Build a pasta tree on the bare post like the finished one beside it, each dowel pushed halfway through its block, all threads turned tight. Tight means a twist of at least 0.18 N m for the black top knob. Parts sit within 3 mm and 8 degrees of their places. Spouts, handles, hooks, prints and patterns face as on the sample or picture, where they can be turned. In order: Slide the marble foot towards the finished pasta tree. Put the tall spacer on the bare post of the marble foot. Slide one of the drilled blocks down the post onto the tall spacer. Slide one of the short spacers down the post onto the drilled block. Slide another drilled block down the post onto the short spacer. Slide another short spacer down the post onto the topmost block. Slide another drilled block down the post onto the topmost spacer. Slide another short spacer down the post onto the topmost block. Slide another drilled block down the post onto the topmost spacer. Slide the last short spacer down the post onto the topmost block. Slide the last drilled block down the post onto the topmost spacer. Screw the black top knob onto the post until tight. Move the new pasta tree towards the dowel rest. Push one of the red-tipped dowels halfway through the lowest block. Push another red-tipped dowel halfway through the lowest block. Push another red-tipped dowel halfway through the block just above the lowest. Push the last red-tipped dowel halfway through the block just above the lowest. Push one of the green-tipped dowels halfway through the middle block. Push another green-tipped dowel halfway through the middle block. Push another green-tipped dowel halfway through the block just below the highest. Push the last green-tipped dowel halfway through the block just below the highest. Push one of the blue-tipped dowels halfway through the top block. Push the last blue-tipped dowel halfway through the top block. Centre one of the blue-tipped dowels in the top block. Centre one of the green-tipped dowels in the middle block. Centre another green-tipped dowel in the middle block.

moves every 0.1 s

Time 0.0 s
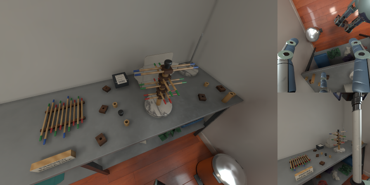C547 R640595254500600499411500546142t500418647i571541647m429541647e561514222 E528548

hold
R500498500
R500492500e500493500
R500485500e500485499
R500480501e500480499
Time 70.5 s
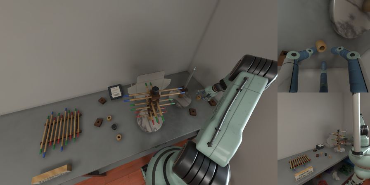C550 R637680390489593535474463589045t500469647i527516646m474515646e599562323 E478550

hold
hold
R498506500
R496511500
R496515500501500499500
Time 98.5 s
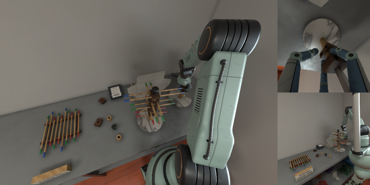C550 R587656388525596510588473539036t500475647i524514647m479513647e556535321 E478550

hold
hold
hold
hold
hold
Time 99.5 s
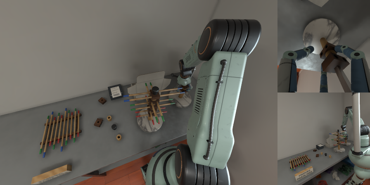C550 R587656388525596510588473539063t500461647i536521647m467520647e556535321 E478550

Rm499500500
hold
hold
R499491500
R498481499
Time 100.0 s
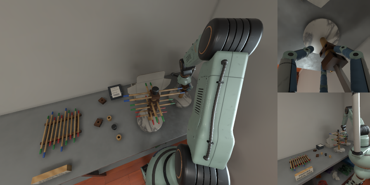C550 R586653388525596510588473539062t500461647i534520647m467519647e556535320 E478550

R496473498
R493470496t500506500i495497500m504497500
R489468489499501500500
R489469479499502499500t500506500i495497500m505497500
R499480466500503499500t500502499i498499499m502499499
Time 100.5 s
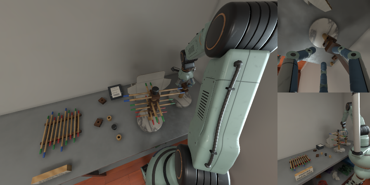C550 R582638381526596510588472538050t500467647i529517647m471517647e552526309 E478550

R512495456500504499500t500508498i491495498m509495498
R527508459500505499500t500501500i499500500m501500500
R538517467499505499500t500506498i493496498m507496498
R544522477499505499500t500498501i502501501m498501501
R546523484500505498500
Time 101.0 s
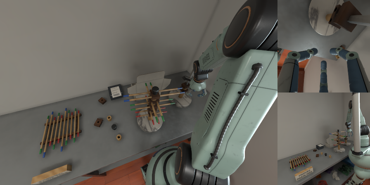C550 R600644363528596508591471530041t500472646i524514646m475514646e557522302 E478550

R548523488500505498500
R549523491500505498500t500498500
R550523493500505498500t500499500
R551522496501506498500
R550522497501507497500
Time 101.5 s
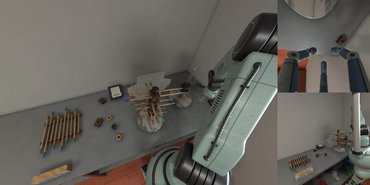C550 R627657359531595505593469520045t500469647i527515647m473515647e572530309 E478550

R550523498501509496500
R550524499501510496500
R550524499501510496500
R550524500501507497500
R550524501501505498500
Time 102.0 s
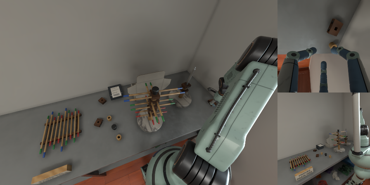C550 R654670358536593501593464505046t500469647i527515647m473515647e589544316 E478550

R550524502501503498500
R547522503501502498500
R537517502
R525511502
R514506502
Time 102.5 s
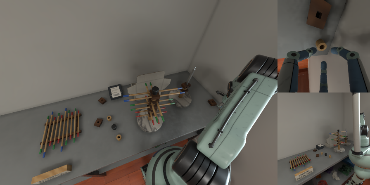C550 R674679359537593500593463502046t500469647i527515647m473515647e603560318 E478550

R506502501
hold
hold
hold
hold
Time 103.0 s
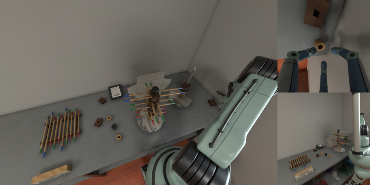C550 R675680359538593500593462502046t500469647i527515647m473515647e604561318 E478550

hold
R498506502
R497512504
R497516504
R498518502500501500500
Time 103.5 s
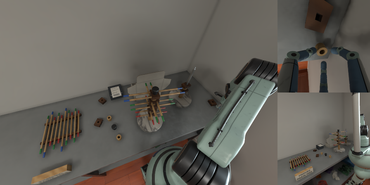C550 R674685360538593500593462502046t500469647i527515647m473515647e604564319 E478550

R500517501
R500514501
R500508500
hold
hold
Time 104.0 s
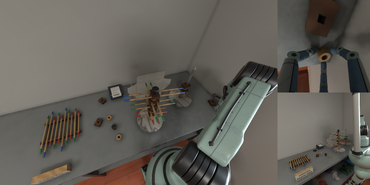C550 R674689360538593500593462501045t500470646i527515647m473515647e605568321 E478550

Rt500504500i496497500m504498500
hold
R500501500t500504500i495497500m504498500
Rt500504500i495498500m504498500
Rt500504500i495498500m504498500
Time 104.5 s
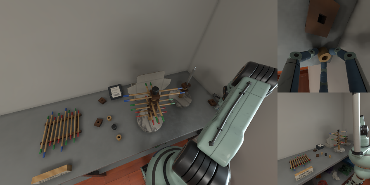C550 R674690360538593500593462501033t500476646i521512647m478513647e605568321 E478550

Rt500504500i495497500m504498500
Rt500499500i499499500m501500500
Rt500503499i495497498m505497498
Rt500506497i491495495m509495495
Rt500509496i488494494m512493494
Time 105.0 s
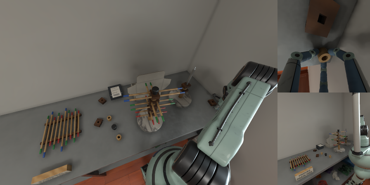C550 R674690360538593500593462501029t500477646i519510646m480511646e605568321 E478550

Rt500508497m511494495
hold
hold
R500492500
R498482501
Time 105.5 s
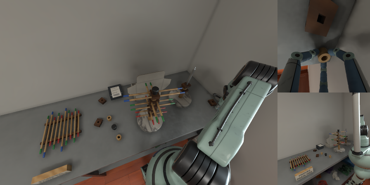C550 R673687360538593500593462501028t500478646i518510646m480511646e605567321 E478550

R494472502
R489465505500499500500
R483460507500499501500
R477457510500499501500
R473457511
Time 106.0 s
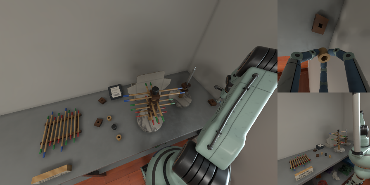C550 R665667364537593501593463503028t500478646i518510646m480511646e596552318 E478550

R471459512500499501500
R470461512500498501500
R469462512499498501500
R467462512499499501500
R467462512500498501500
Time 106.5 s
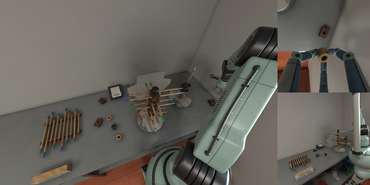C550 R647645370536593502593464506028t500478646i518510646m480511646e582538314 E478550

R467463512500498501500i490496496
R466463512499498502500
R466463513499497502500
R466463513500497502500
R467463512500496501500
